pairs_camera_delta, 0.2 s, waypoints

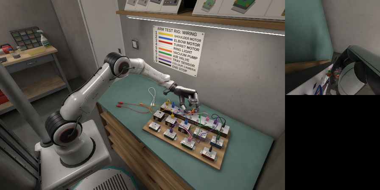R 326 116 904, 19 90 -38, 98 -18 8, 0, tips 22 54 155, 26 79 158, 9 64 89, -14 61 80, -31 59 72. Base. Camera 731, -7 -80 -60

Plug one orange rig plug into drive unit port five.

position x=-2 y=+7 z=+2 rotation rx=-0.2 ry=-0.1 rz=+0.3 thumb thumb_x=+5 thumb_y=+20 thumb_z=-12 index index_x=+4 index_y=-22 index_z=-15 middle middle_x=+0 middle_y=+0 middle_z=+1 ring ring_x=+0 ring_y=+0 ring_z=+0 little little_x=+1 little_y=+0 little_z=+0 | base forward=+0 left=+0 turn_left=+0.0
